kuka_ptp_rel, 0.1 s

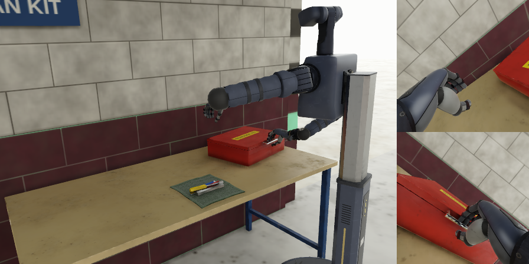R joints 3 53 -62 110 -61 -59 112, 445 -242 109, 64 -3 -77, 77 -4 64, 20, tips 14 29 124, 21 64 125, 4 65 125, -13 66 122, -27 68 109. L joints 75 54 -90 118 22 -51 72, 582 142 323, 37 -12 -92, -88 27 -39, 30, tips 15 -24 124, 21 -70 125, 4 -70 126, -13 -69 122, -27 -72 109. Torso joints 872. Base. Camera -505 1468 697, 65 -72 -25, -75 -66 -4

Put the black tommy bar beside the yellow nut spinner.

R: GRIP(22.3)
L: GRIP(30.4)
